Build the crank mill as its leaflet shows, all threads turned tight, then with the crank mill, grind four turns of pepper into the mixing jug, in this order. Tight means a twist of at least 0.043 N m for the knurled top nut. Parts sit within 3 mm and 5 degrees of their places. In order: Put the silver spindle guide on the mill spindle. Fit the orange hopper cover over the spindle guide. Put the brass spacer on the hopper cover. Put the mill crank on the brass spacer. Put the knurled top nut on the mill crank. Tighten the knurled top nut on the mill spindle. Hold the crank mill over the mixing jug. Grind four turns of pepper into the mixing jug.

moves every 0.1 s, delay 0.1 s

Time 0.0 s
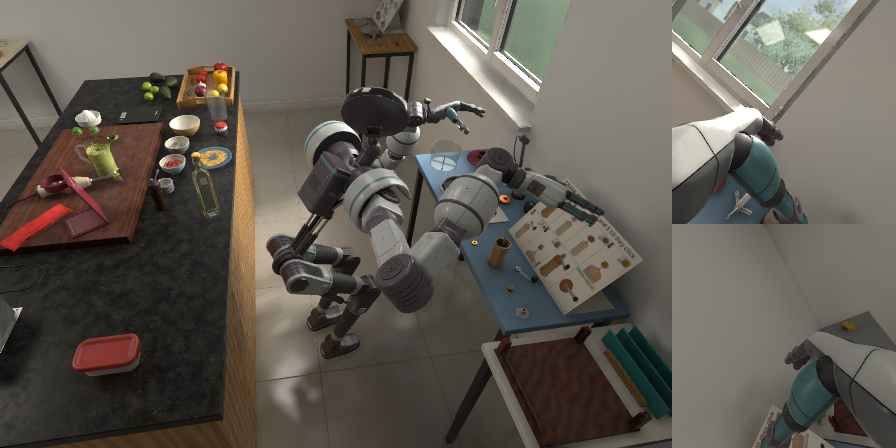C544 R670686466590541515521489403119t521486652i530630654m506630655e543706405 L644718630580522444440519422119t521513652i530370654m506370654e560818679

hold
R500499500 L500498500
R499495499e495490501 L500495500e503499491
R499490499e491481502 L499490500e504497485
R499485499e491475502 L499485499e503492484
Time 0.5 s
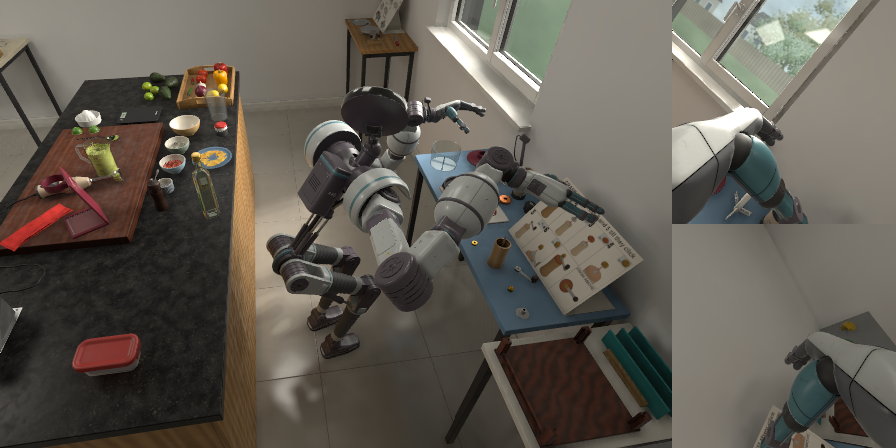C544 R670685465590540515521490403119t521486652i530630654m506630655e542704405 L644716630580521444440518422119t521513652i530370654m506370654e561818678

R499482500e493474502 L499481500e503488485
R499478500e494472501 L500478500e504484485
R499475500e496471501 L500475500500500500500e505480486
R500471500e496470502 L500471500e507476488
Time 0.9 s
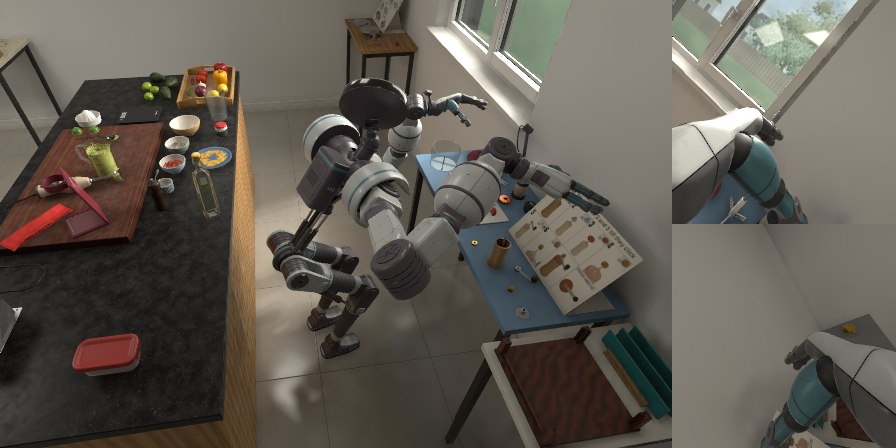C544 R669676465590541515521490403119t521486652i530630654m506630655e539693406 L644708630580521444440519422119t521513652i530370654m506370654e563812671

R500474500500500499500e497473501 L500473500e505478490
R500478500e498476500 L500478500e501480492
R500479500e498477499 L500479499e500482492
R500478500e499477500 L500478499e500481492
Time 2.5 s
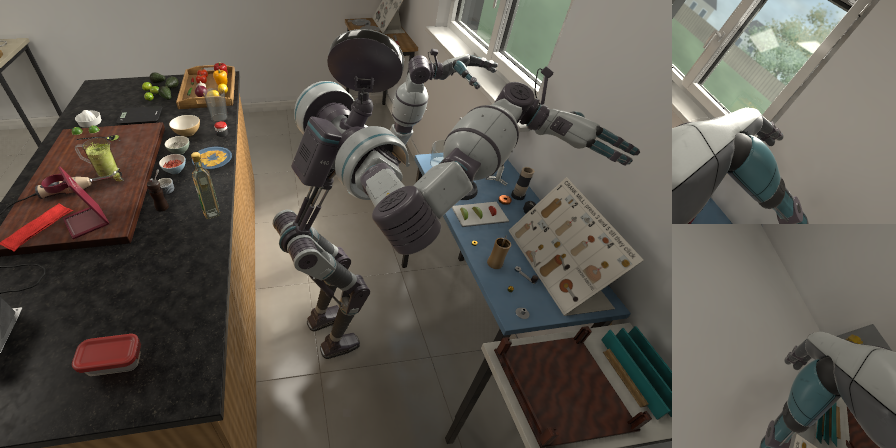C544 R668637465591539515520490403119t521486652i530630654m506630655e538652405 L643668630580521443440519422119t521513652i530370654m506370654e564776658

R499477499e501476497 L499476500e494477492
R499478500e501476497 L500477500e492477492
R499478500e502476496 L500479500500499500500e490478491
R500479500e503476496 L500479500e490479490
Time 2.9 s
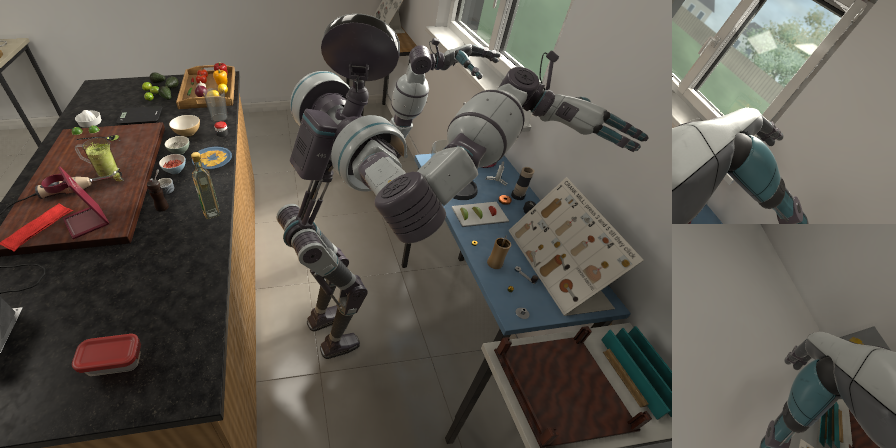C544 R668627465591539515520490403119t521486652i530630654m506630655e538642404 L643658630580521444440520423119t521513652i530370654m506370654e561766655

R500480500e503476496 L500478500e489478489
R501482501e504476496 L501482500e486480488
R502485501e506479495 L501487501e483483487
R503491501499500501500e506483496 L502493501499500501500e484488487
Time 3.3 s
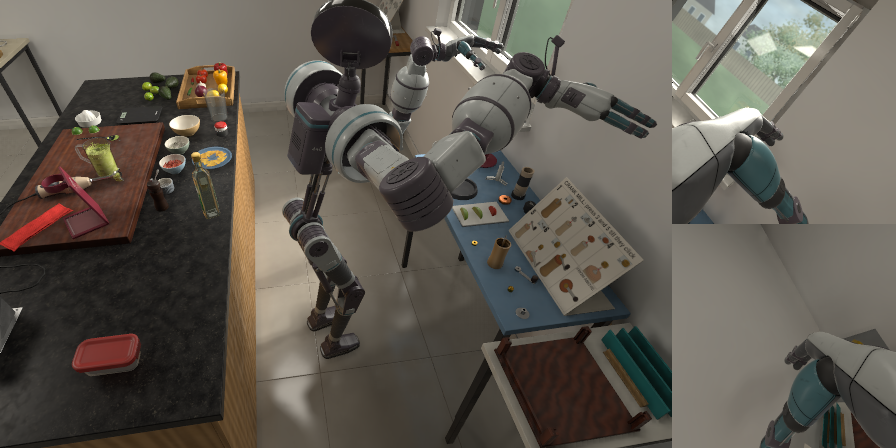C544 R668619465591539515520490403119t521486652i530630654m506630655e540631402 L643650630580521444440520422119t521513652i530370654m506370654e557757650

R504496501e505488498 L502498501e490493488
R504501502e503492501 L503503501e496500491
R503502502500500501500 L502502501500500501500e501501495
L501499501e503499499
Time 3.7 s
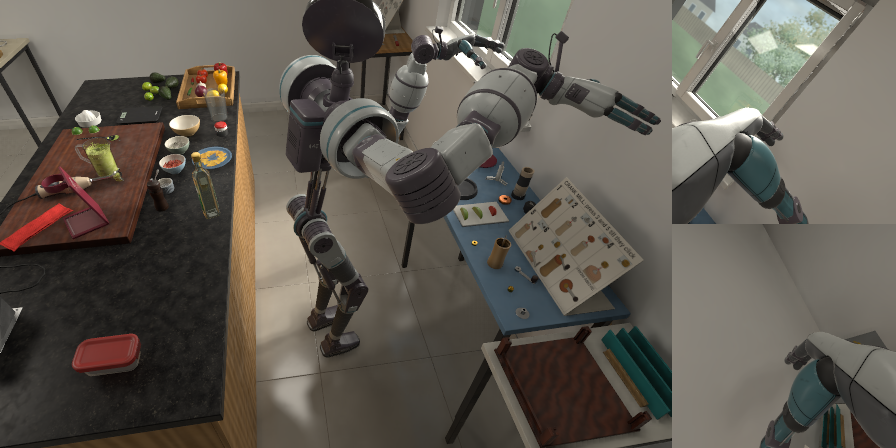C544 R670619466590540515520489403119t521486652i530630654m506630655e542626402 L644650630580521444440518422119t521513652i530370654m506370654e551755645

hold
hold
R498498499
B500498494
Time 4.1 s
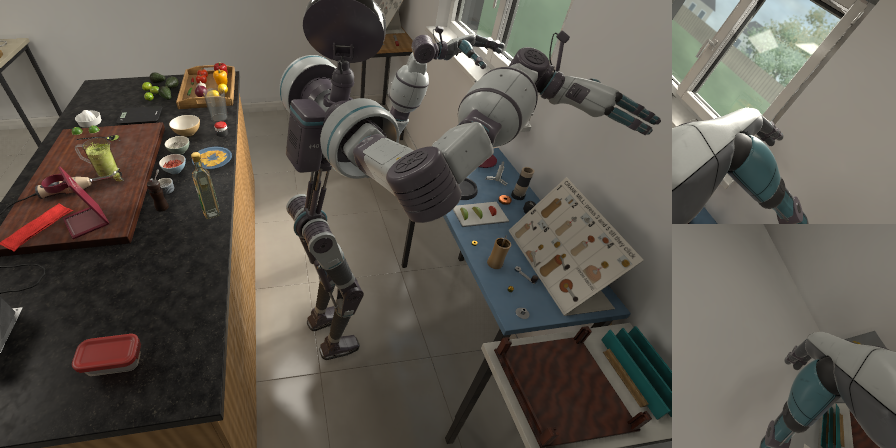C544 R670618466590541515520489403119t521486652i530630654m506630655e542625402 L644650630580522444440518422119t521513652i530370654m506370654e552755645

B499495483
B498492469
B498488456
B497485444
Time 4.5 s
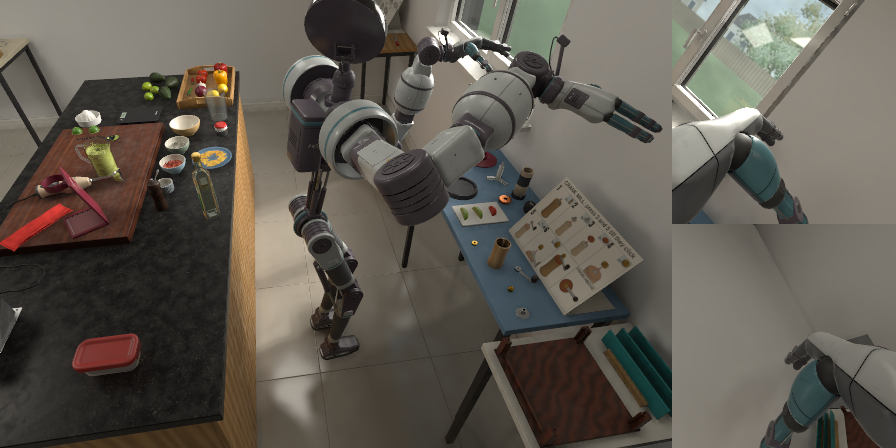C544 R665618454591541509514489402119t521486652i530630654m506630655e536625398 L649650620576522439435518426119t521513652i530370654m506370654e556755641

B497482435
B496481428
B496480424
B495479423
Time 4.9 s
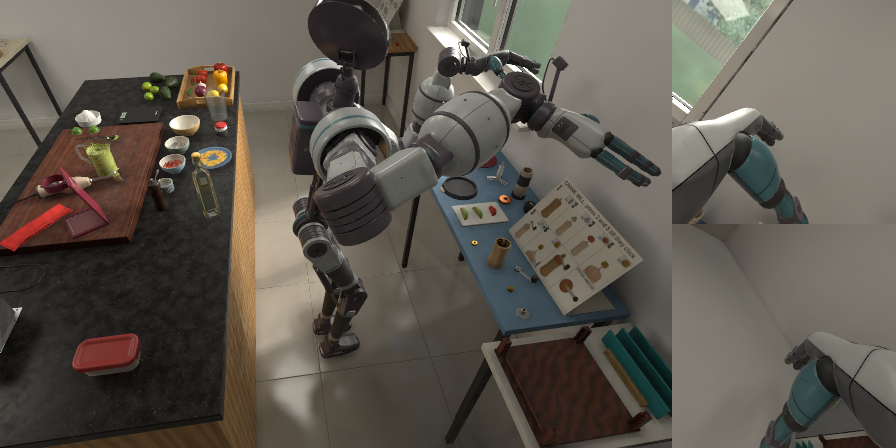C544 R643618414591541491495489401119t521486652i530630654m506630655e508625386 L660650580563522425422518440119t521513652i530370654m506370654e572754621

B496479424
B496480427
R499499500500500500500 L499499500 B496482433
B497484441
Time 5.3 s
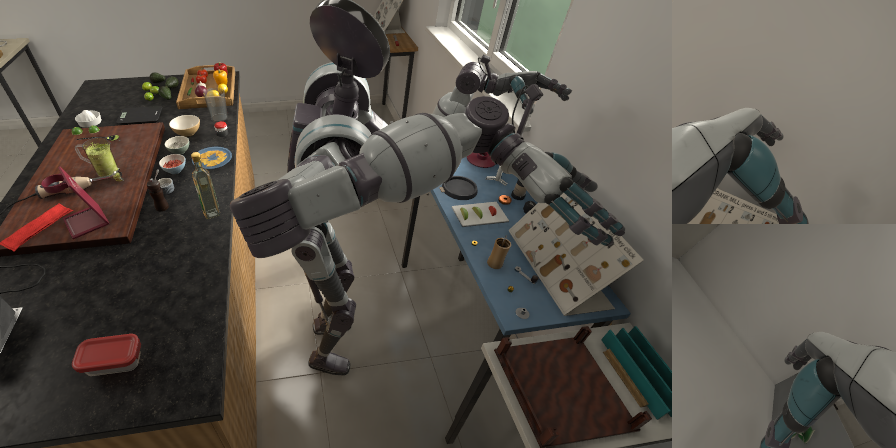C544 R610618376587541472474490404119t521486652i530630654m506630655e471626379 L663649534545522413411518459119t521513652i530370654m506370654e587754593

B498487451
B498490463
B499494477
hold
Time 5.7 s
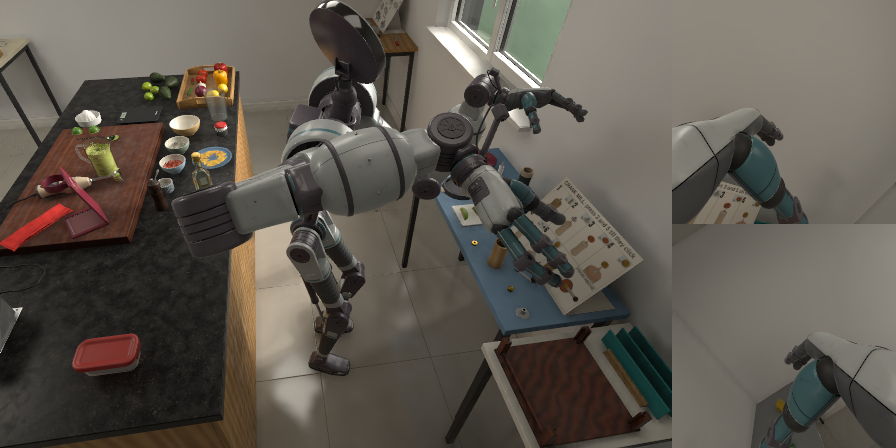C544 R586618357583540461462490408119t521486652i530630654m506630655e446626378 L659649507533522408406518471119t521513652i530370654m506370654e592754573

hold
hold
hold
hold
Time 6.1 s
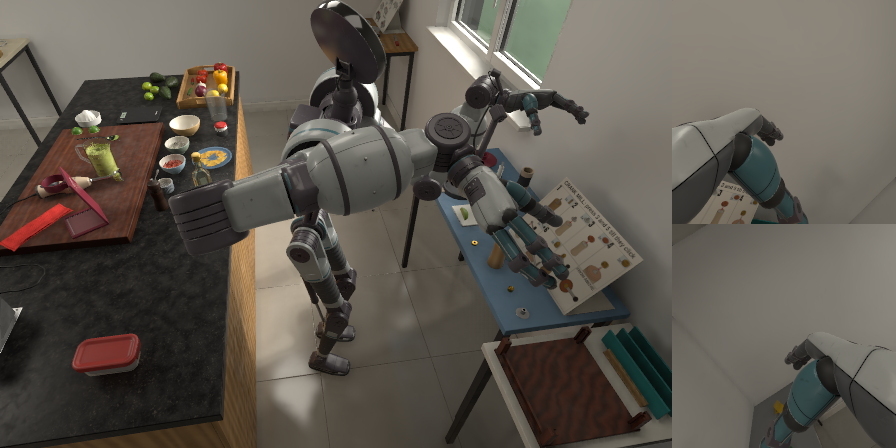C544 R585618357582541460461489409119t521486652i530630654m506630655e444626379 L660650506532522408406518471119t521513652i530370654m506370654e593754571

hold
hold
hold
hold
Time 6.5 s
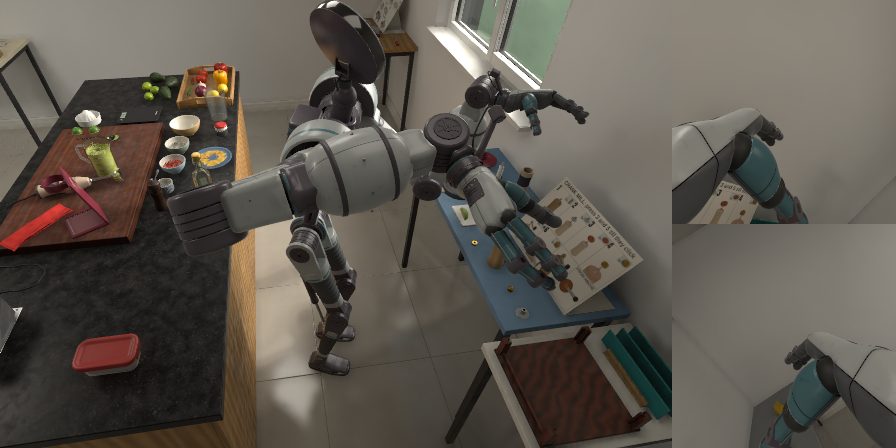C544 R585618356582541460461490409119t521486652i530630654m506630655e444625379 L659649506532522408406518471119t521513652i530370654m506370654e593754571

hold
R501502500501500500500
R502506500503499499500
R506512500506498498500e501504498
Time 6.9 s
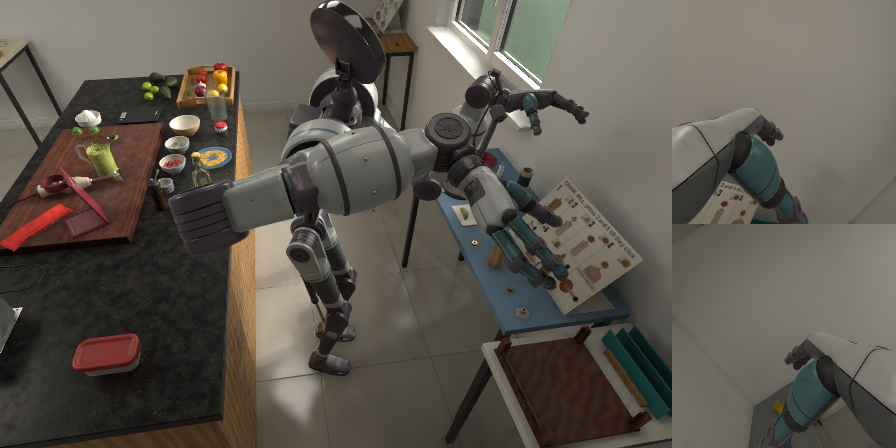C544 R585618357582541460461490409119t521486652i530630654m506630655e444626378 L659649506532522408406518471119t521513652i530370654m506370654e593754571

R509518501509497496500e502504498
R513524503513497495500e503506496
R515529506516496494500e504509494
R518536507520496494500e506511493
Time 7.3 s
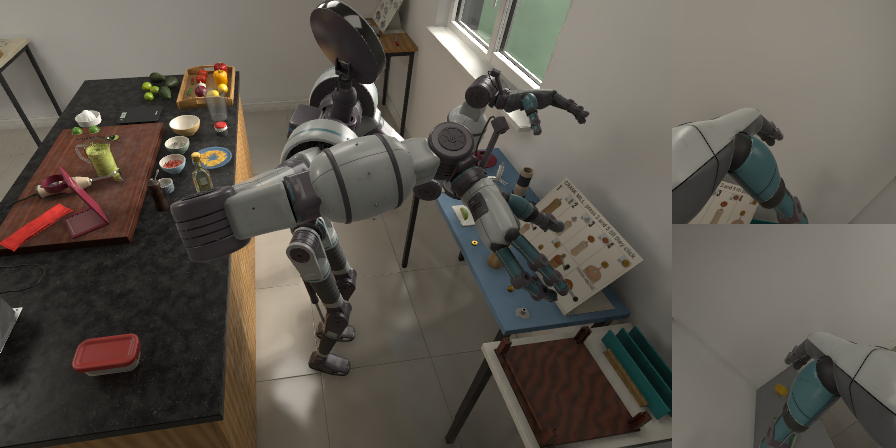C544 R590627358586541470465507407119t521486652i530630654m506630655e445628377 L659649506532522408406518471119t521513652i530370654m506370654e593754571

R519539509523496492500e506513493
R521544513527497492500e508515491
R522545517531498491500e508516491
R524547521534499490500e510518490
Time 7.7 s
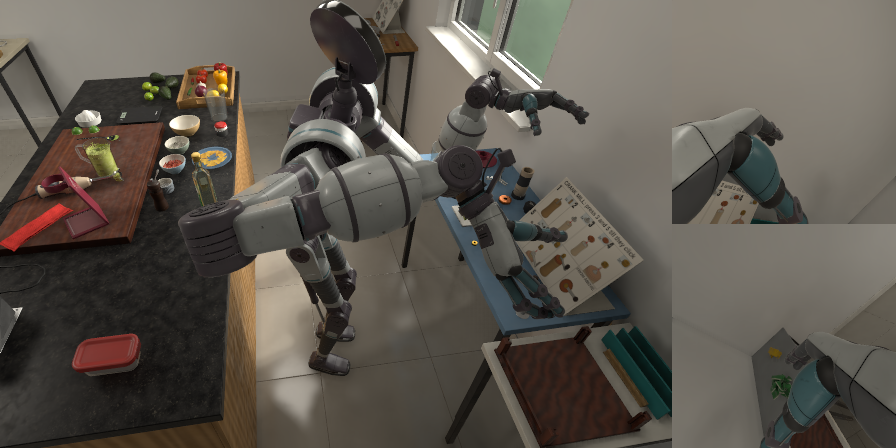C544 R599644364592538489472543414119t521486652i530630654m506630654e448633374 L659649506532522408406518471119t521513652i530370654m506370654e593754571

R525549526538500490500e511521489
R524548530541502491500e512521489
R524547533544504492500e513522489
R524545536547506493500e516522490
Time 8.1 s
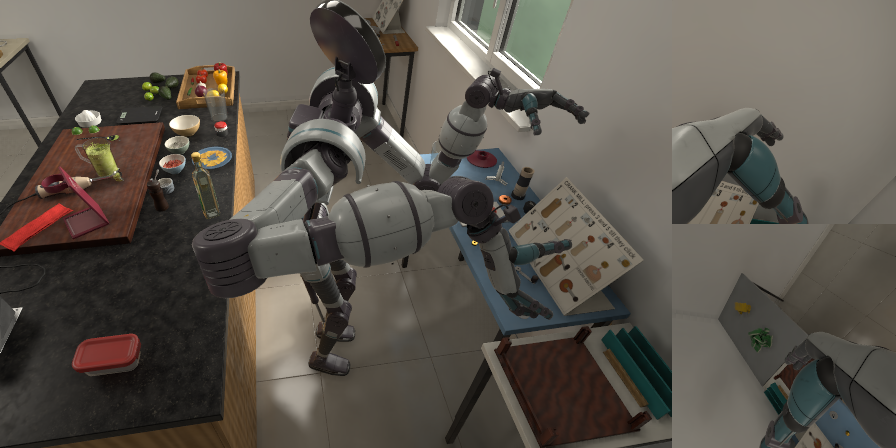C544 R609664376597525506481586452119t521486652i530630654m506630654e453642369 L659649506532522408406518471119t521513652i530370654m506370654e593754571

R524542538550508494500e516524490
R523538540553511496500e517524491
R523534540554513499500e520524491
R523533539555514502500e521526491
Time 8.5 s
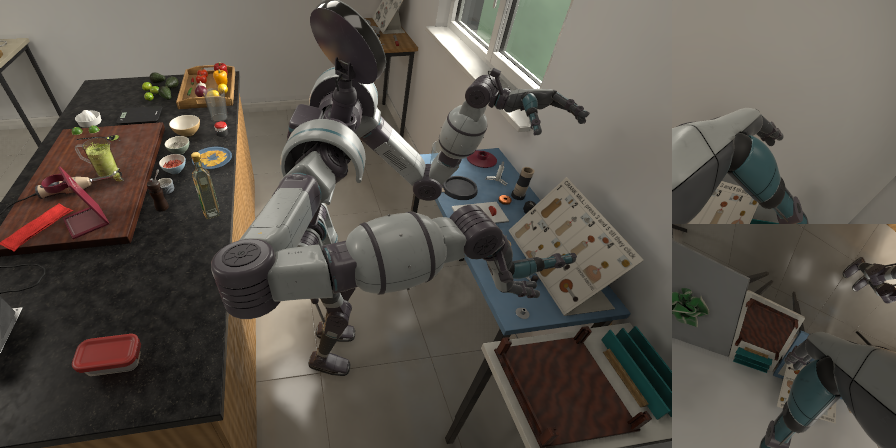C544 R619680392599513505487596526119t521486652i530630654m506630654e459652365 L659649506532522408406518471119t521513652i530370654m506370654e593754571

R523529536556516504500e521527492
R523528534557517507500e523526493
R523526532558517510500e524525494
R523526528557518513500e524524495
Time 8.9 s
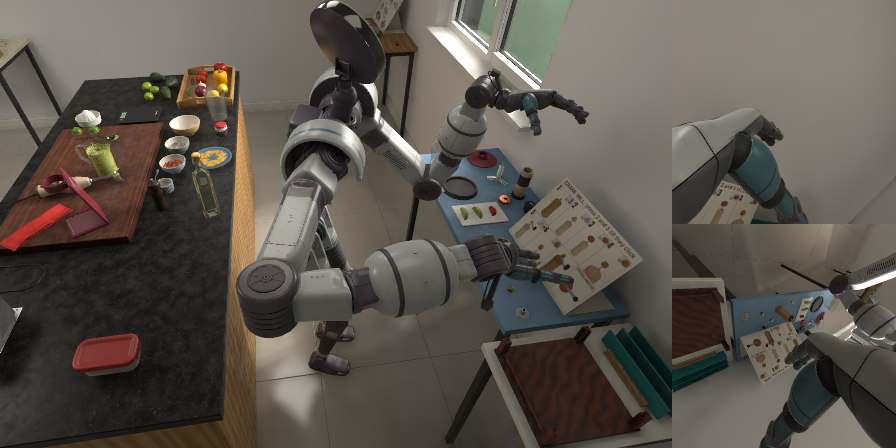C544 R629692407597522494496544590119t521486652i530630654m506630654e469662362 L659649506532522408406518471119t521513652i530370654m506370654e593754571

R524527525556519515500
R524528522554520517500
R524531519553520519500
R523533516551520519500e526521499
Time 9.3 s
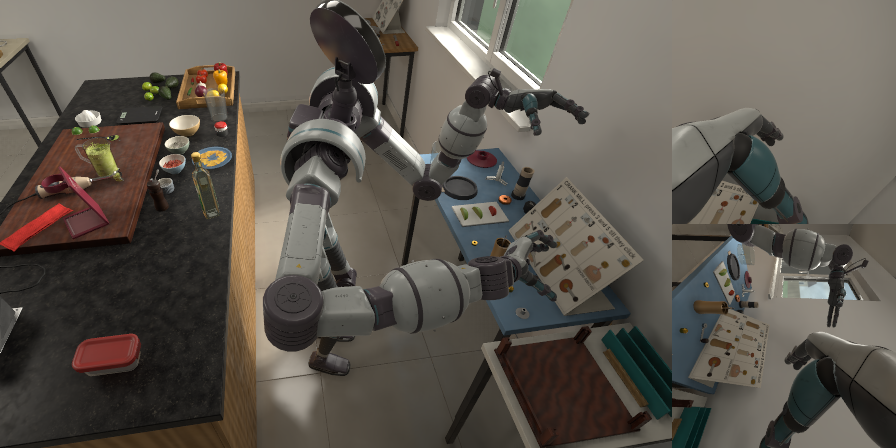C544 R639705417586550496523468592119t521486652i530630654m506630654e479673360 L659649506532522408406518471119t521513652i530370654m506370654e593754571

R522535514548520520500
R521537513548522522500
R519542513545521523500
R516541511539520522500
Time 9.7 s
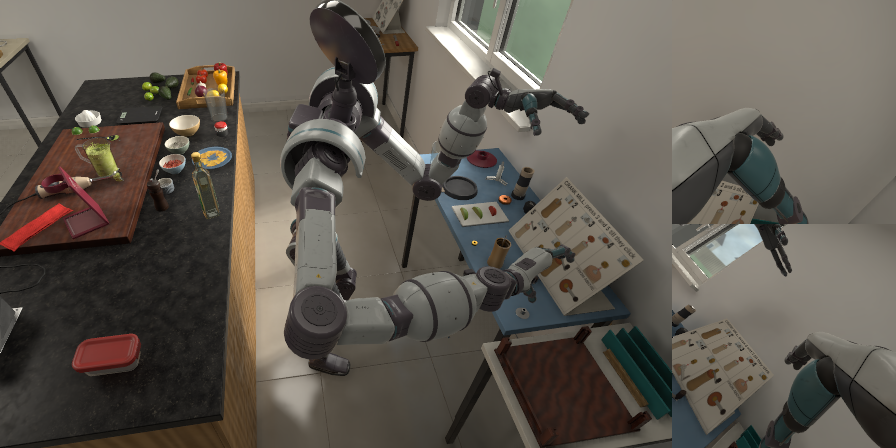C544 R646721423568571517560432542119t521486652i530630654m506630654e489681360 L659649506532522408406518471119t521513652i530370654m506370654e593754571

R513542510536520521500e522515502
R509543509532519520500e521514503
R506543508529518519500e519512503
R504540507525518519500e517510503
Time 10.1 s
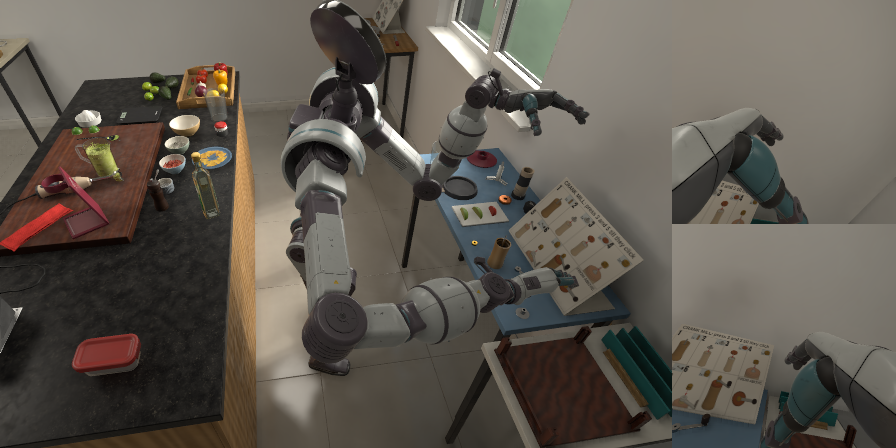C544 R651739429552576539584447489119t521486652i530630654m506630654e499687361 L659649506532522408406518471119t521513652i530370654m506370654e593754571

R501539507522517518500e516510503
R499537507519515516500e514508503
R498533507516513514500e513507503
R498526505512511512500e511505503
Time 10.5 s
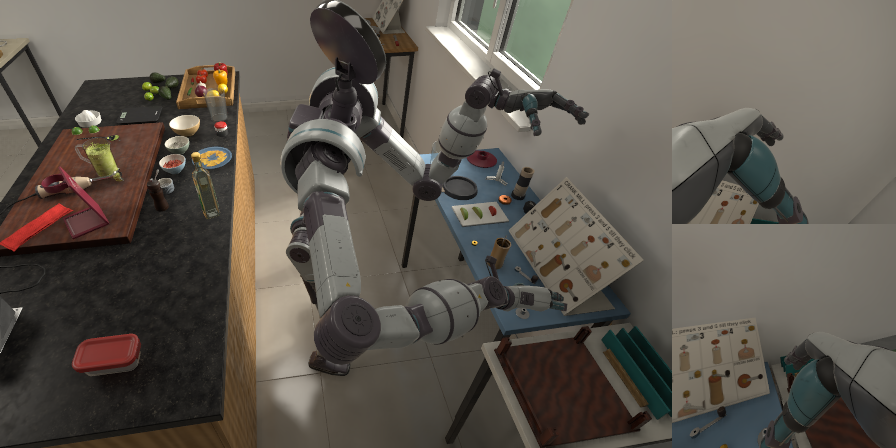C544 R651755432544573553588479457119t521486652i530630654m506630654e506692362 L659649506532522408406518471119t521513652i530370654m506370654e593755571

R496524505509509510500e510505502
R497517504507508508500e507503501
R498512503505506506500e506502501
R499505502503503503500
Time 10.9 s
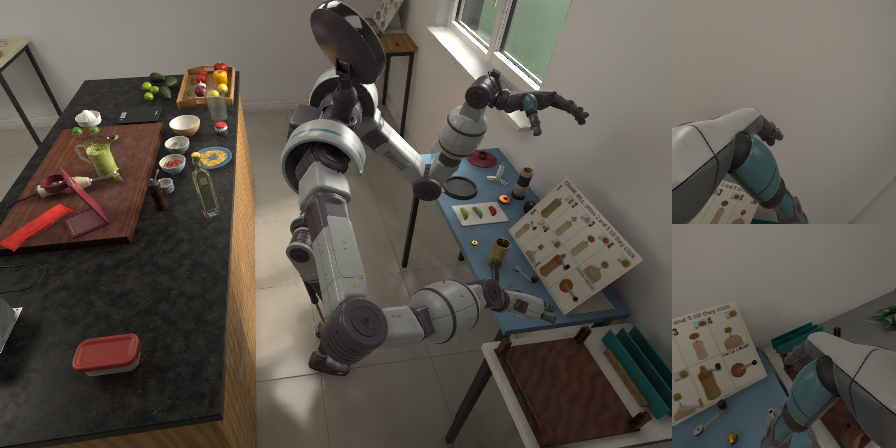C544 R650764434541571557583498444119t521486652i530630654m506630654e510694363 L659650506532522408406518471119t521513652i530370654m506370654e593755571

R499504501
hold
hold
hold
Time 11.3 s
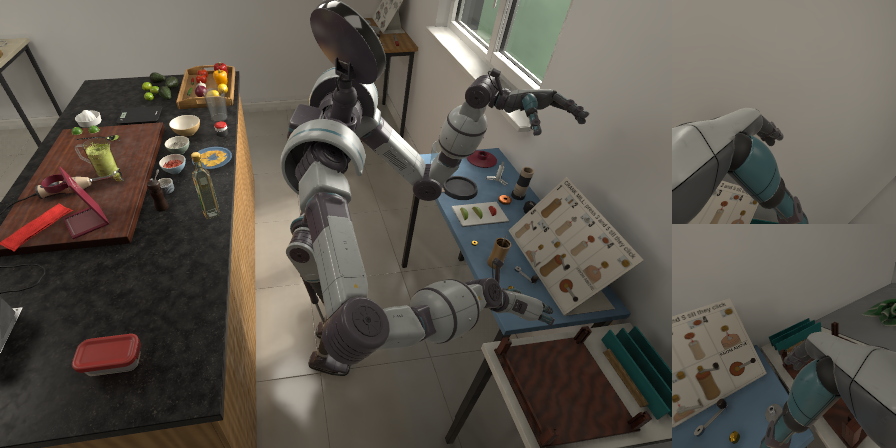C544 R650765434541571558582500443119t521486652i530630654m506630654e510694364 L659649506532522408406518471119t521513652i530370654m506370654e593754571

hold
L501501500
L502504501500499500500e498502504
L505508502499498501500e496504510
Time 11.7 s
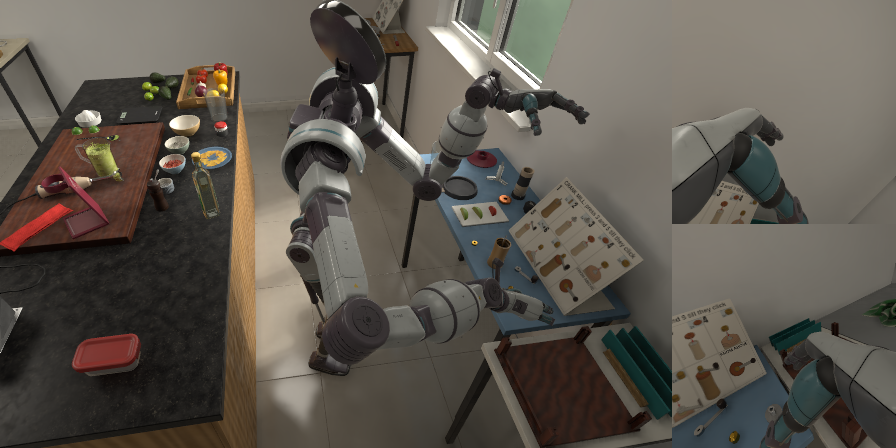C544 R650765434541571558582500443119t521486652i530630654m506630654e510694364 L659650506532522408406518471119t521513652i530370654m506370654e593754571

L507512504499497501500e495507515
L509516505499497501500e493509520
L511522506498496501500e491511525
L513525507498495501500e489512529
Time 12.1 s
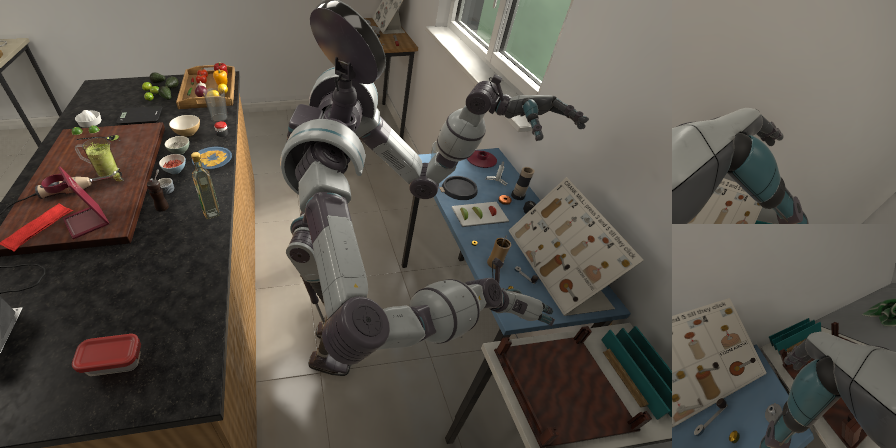C544 R650765434541571558582500443119t521486652i530630654m506630654e511694364 L663655507536521409407517467119t521514652i530370654m506370654e591757577

L514530508498495501500e486513533
L513534509498495501500e484513538
L512539510498495501500e481513542
L510543510499495501500e478512545
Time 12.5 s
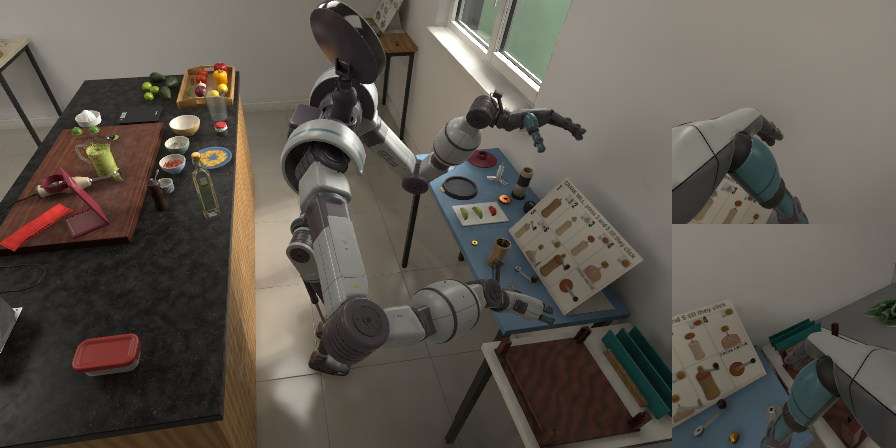C544 R650765434541571558582500443119t521486652i530630654m506630654e510694364 L669668511543519412410514460119t521514652i530370654m506370654e585762591

L508545510499496500500e476509547
L505549511499497500500e474508549
L502553511e472506550
L499554511499500501500e472502551
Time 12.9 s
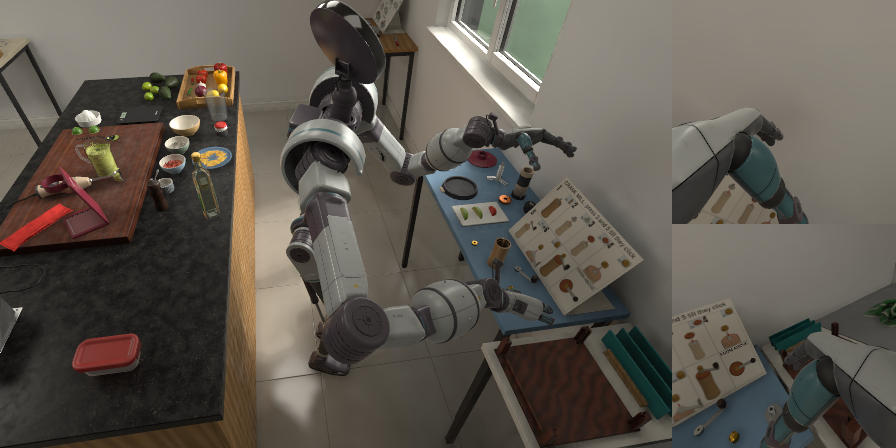C544 R649766434541571558582500443119t521486652i530630654m506630654e510694364 L672688516547518414412513455119t521514652i530370654m506370654e575767610

L495555511500501501500e472498551
L491559511500502502500e471496550
L487558511500503502500e471493548
L484556511501504502500e472489546
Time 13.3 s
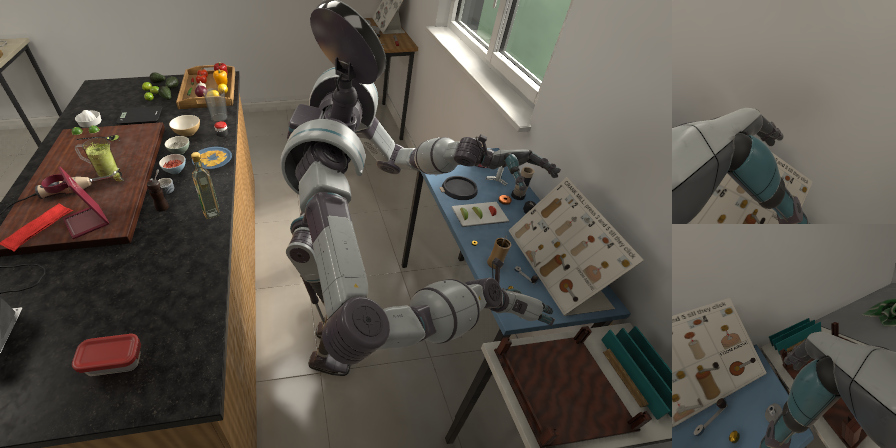C544 R650765434541571558582500443119t521486652i530630654m506630654e510694364 L669712520546518413411512456119t521514652i530370654m506370654e563767631

L481556511501505503500e474487544
L479553511501506504500e476485541
L477551511501506504500e478484538
L476545510501506504500e481483534
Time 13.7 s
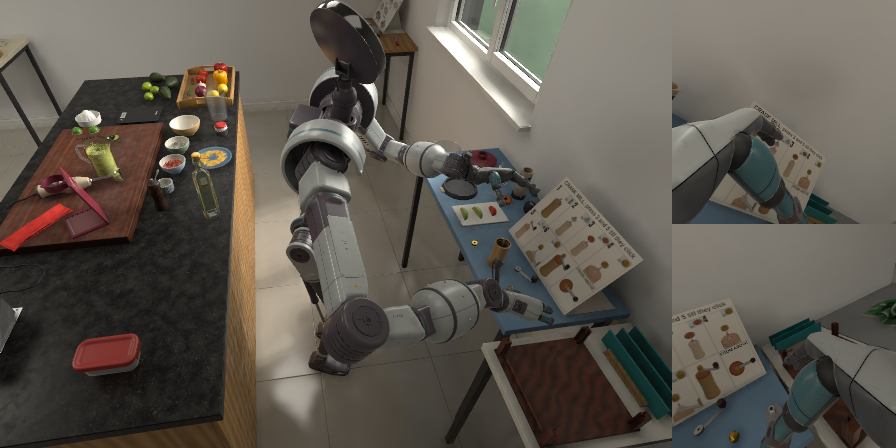C544 R650765434541571558582500443119t521486652i530630654m506630654e510694364 L660735524538521410408509463119t521514652i530370654m506370654e551762649

L477543510501506505500e484483530
L479536510501505505500e486484526
L480531509501505504500e489484522
L483525507500504503500e491487518
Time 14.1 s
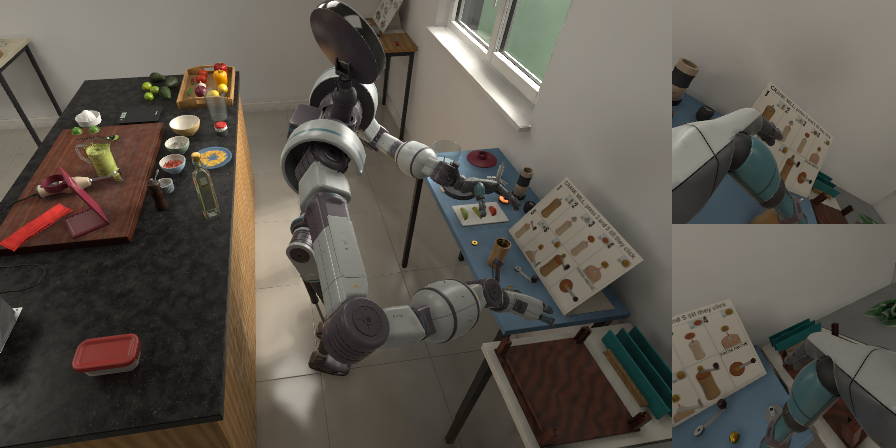C544 R650765434541571558582500443119t521486652i530630654m506630654e510694364 L651752528530524408405503469119t521514652i530370654m506370654e543756661

L487520506500503503500e494490513
L491513504501502502500e497492509
L495506502e499495505
L498502500500501501500e500498502
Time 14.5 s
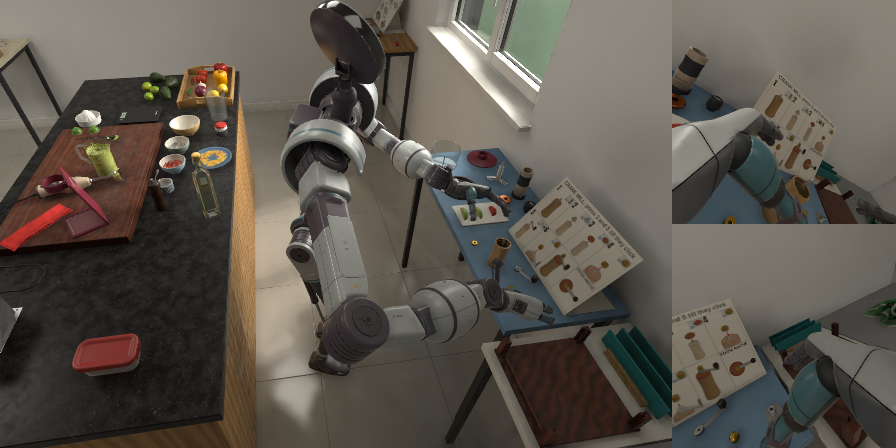C544 R650765434541571558582500443119t521486652i530630654m506630654e510694364 L645759530526526407404501473119t521514652i530370654m506370654e540752666

L500501500e501499501
Le501499501
hold
hold
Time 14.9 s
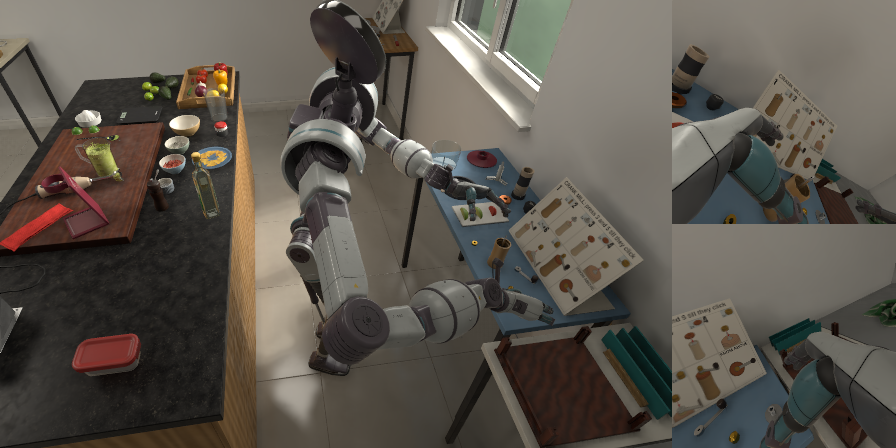C544 R650765434541571558582500443119t521486652i530630654m506630654e510694364 L645759530525526407403500474119t521514652i530370654m506370654e540751667

Ri498500500m500484500
Ri495500500m500453488
Ri493500499m502432461
Ri494500499m503444442
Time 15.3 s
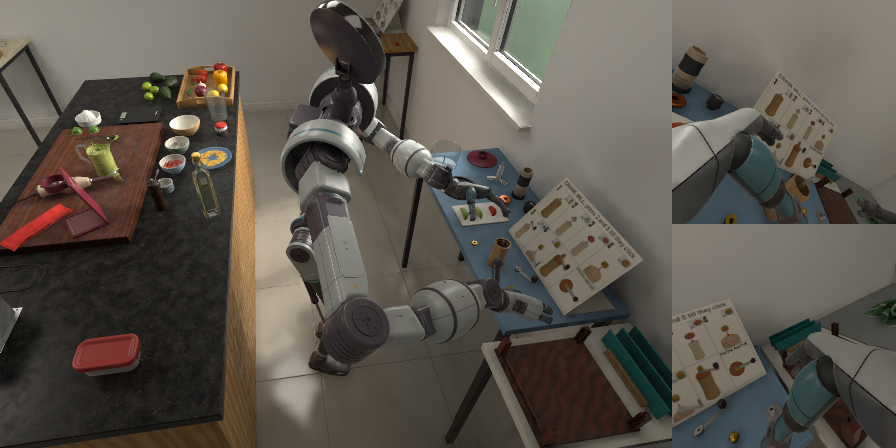C544 R650765434541571558582500443106t521486652i526629653m506597649e510694364 L645759530525526407403500474119t521514652i530370654m506370654e540751667

Rm503472453
hold
Rm500499493
hold
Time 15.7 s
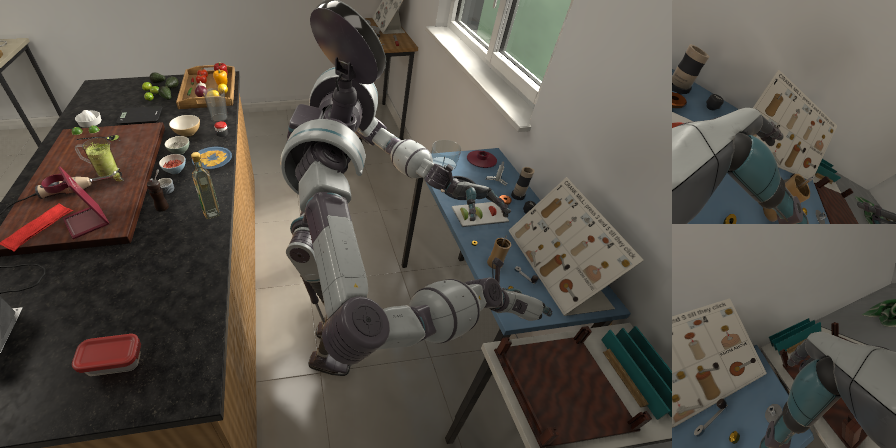C544 R650765434541571558582500443085t521486652i522629653m508554594e510694364 L645759530525526407403500474119t521514652i530370654m506370654e540751667

hold
Lm500501500
Li497500500m500518500
Li494500500m500549485
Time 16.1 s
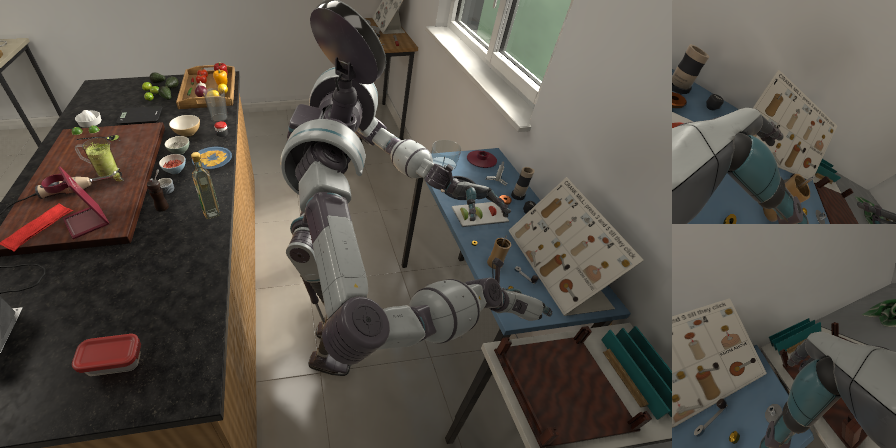C544 R650765434541571558582500443085t521486652i522629653m509554593e510694364 L645759530525526407403500474119t521514652i530370654m506371654e540751667

Li493500499m502567457
Li495500499m503554443
Lm503526456
hold
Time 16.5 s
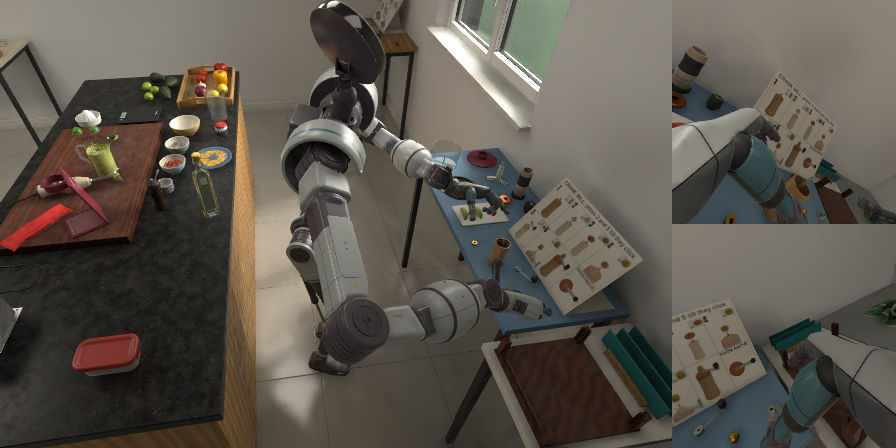C544 R650765434541571558582500443085t521486652i522629653m509554593e510694364 L645759530525526407403500474086t521514652i522371653m508443606e540751667

Lm500501493
hold
hold
hold
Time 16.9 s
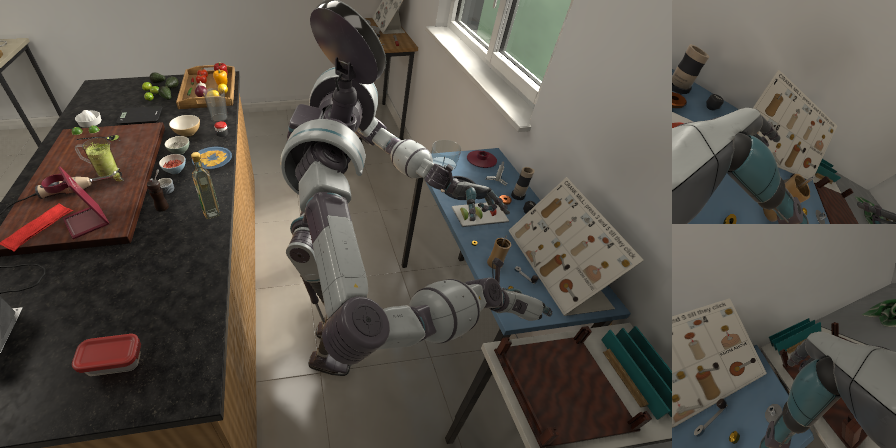C544 R650765434541571558582500443085t521486652i522629653m509554593e510694364 L645759530525526407403500474085t521514652i522371653m508446593e540751667

hold
hold
hold
hold
